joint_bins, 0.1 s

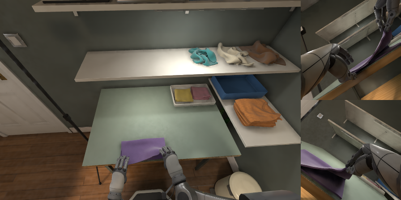R joints -1 36 -73 92 -97 -60 126, 374 -88 891, 75 19 -64, 62 16 77, 0, tips 17 40 135, 26 53 135, 8 54 137, -11 51 132. L joints -16 25 -49 74 -132 -59 152, 344 119 828, 83 -15 -53, -52 9 -85, 38, tips 14 -24 134, 25 -78 135, 6 -78 135, -12 -78 131. Torso joints 928. Base. Camera 129 -5 1623, 65 -4 -76, -6 -100 0

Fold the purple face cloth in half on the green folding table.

128 128 128 128 128 128 128 0 128 128 128 128 128 128 128 128 128 128 128 128 128 129 128 130 129 129 127 93 128 128 128 128 128 128 128 128 128 128 128 128 128 128 128 128
